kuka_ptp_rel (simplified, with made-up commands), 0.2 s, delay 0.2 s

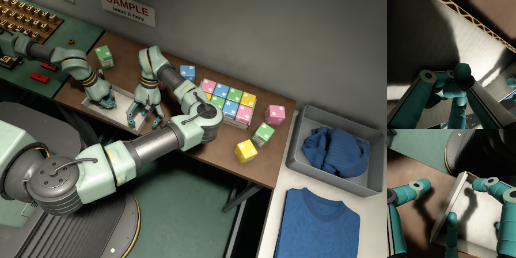R joints 79 41 -91 101 -118 120 115, 384 -209 52, -45 -2 -89, 8 100 -6, 69, tips 0 -42 144, 37 21 145, -36 22 144. L joints 67 20 -89 107 -131 76 30, 410 -60 -6, -1 -43 -90, 82 -52 23, 36, tips 0 -33 99, -17 9 123, 15 21 105. Torso joints 395. Base. Camera 5 -469 907, 44 8 -90, 36 -93 9

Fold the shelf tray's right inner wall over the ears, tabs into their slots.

R: PTP_REL {A1 0.10, A2 -0.08, A3 -0.09, A4 -0.12, A5 -0.03, A6 0.05, A7 -0.17}
R: GRIP(53.6)
L: GRIP(20.4)
L: SET_thumb({thumb_x 0.0, thumb_y -5.0, thumb_z -3.1})
L: SET_middle({middle_x 0.0, middle_y 0.1, middle_z -1.0})
